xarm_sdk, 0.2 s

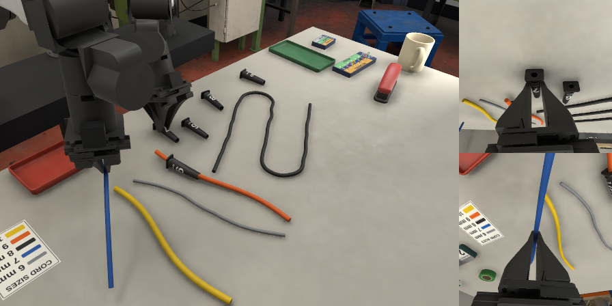R 516 -283 97, 12 -11 -99, 61 79 -2, 6. L 425 -74 16, 42 -12 -90, 10 99 -8, 15. Camera 914 -521 497, -43 63 -64, 79 61 6
right.set_servo_cartesian([516.4, -282.6, 96.6, -179.1, 9.5, 142.7])
right.set_gripper_position(67)
left.set_servo_cartesian([425.1, -73.5, 15.7, -174.9, 25.2, 176.2])
left.set_gripper_position(172)

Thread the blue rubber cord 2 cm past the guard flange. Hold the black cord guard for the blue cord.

right.set_servo_cartesian([516.7, -282.6, 96.8, -179.1, 9.5, 142.7])
right.set_gripper_position(0)
left.set_servo_cartesian([425.1, -73.4, 15.7, -175.0, 25.1, 176.2])
left.set_gripper_position(59)
